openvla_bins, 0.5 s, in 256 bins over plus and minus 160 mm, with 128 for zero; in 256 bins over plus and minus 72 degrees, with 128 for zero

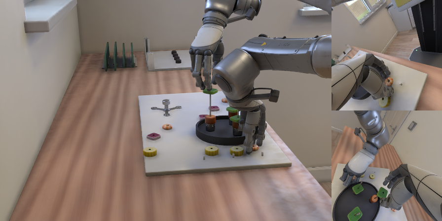R 117 -74 1185, 6 94 32, -54 31 -78, 37, tips 14 24 134, 26 77 136, 7 77 135, -11 45 66. L 214 82 1119, 3 95 32, -43 30 -85, 36, tips 14 -25 134, 26 -77 135, 7 -77 135, -11 -43 71. Base. Camera 473, -3 -95 -32

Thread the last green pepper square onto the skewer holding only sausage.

128 128 128 128 128 128 21 130 138 128 128 118 128 128 117 128 128 127 130 128 128 128 128 128 128 88 128 128 128 128 128 128 127 129 128 128 128 128 128 128 128
